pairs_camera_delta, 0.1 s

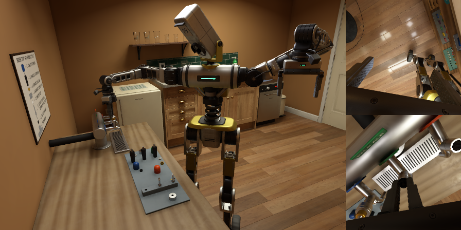R -392 -12 1362, 5 94 34, 6 -34 94, 14. L 464 -81 803, 5 94 34, -94 -7 33, 110. Base. Camera 641, -5 -94 -34

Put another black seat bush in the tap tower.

R: position x=-2 y=+0 z=+0 rotation rx=+0.0 ry=+0.0 rz=+0.0 grip=-5 | L: position x=+0 y=+0 z=+0 | base forward=+0 left=+0 turn_left=+0.0
